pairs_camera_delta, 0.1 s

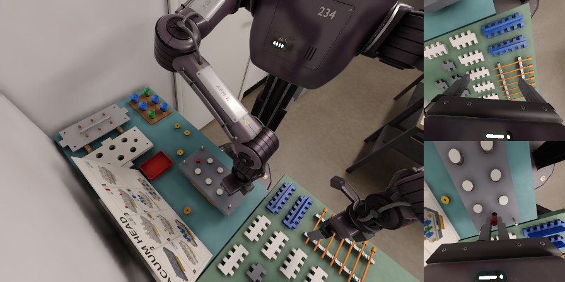R 76 167 657, -9 55 83, 84 -41 36, 12. L 331 245 547, -10 55 83, 92 -28 29, 110. Base. Camera 740, 9 -55 -83

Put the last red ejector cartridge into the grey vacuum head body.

R: position x=-1 y=-1 z=+1 grip=-12 | L: position x=+0 y=+0 z=+0
